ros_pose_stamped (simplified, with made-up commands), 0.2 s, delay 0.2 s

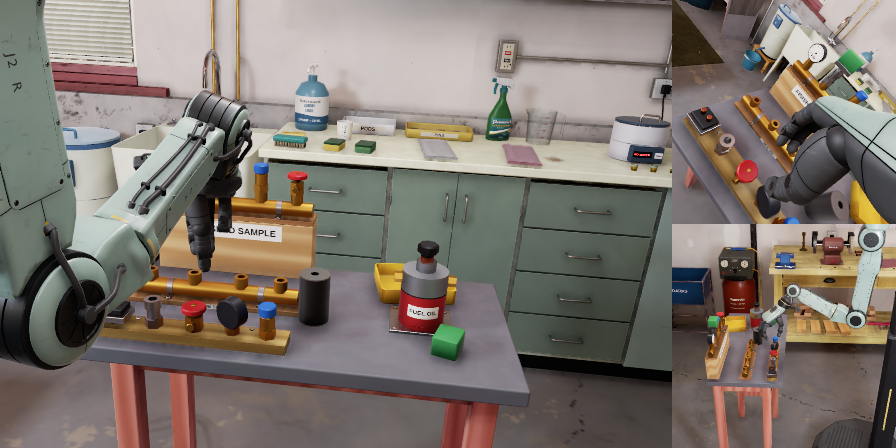R 515 119 157, -1 -1 -100, 79 61 -1, 48, tips 20 22 149, 31 89 150, 8 90 150, -13 48 80. Base. Camera -210 -403 530, 87 35 -34, 39 -92 5
pose: {position: {x: 0.5146, y: 0.1188, z: 0.1573}, orientation: {x: 0.441, y: 0.898, z: -0.008, w: 0.001}}
gripper: {position: 0.0480}
thumb: {thumb_x: 0.0195, thumb_y: 0.0224, thumb_z: 0.1488}
index: {index_x: 0.0308, index_y: 0.0893, index_z: 0.1499}
middle: {middle_x: 0.0080, middle_y: 0.0896, middle_z: 0.1498}
ring: {ring_x: -0.0131, ring_y: 0.0482, ring_z: 0.0801}
base: {forward: 0.0000, left: 0.0000, turn_left: 0.000}

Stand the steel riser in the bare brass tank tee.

pose: {position: {x: 0.4868, y: 0.1903, z: 0.1090}, orientation: {x: 0.384, y: 0.923, z: -0.003, w: -0.001}}
gripper: {position: 0.0482}
thumb: {thumb_x: 0.0197, thumb_y: 0.0221, thumb_z: 0.1488}
index: {index_x: 0.0309, index_y: 0.0895, index_z: 0.1500}
middle: {middle_x: 0.0083, middle_y: 0.0897, middle_z: 0.1497}
ring: {ring_x: -0.0136, ring_y: 0.0482, ring_z: 0.0800}
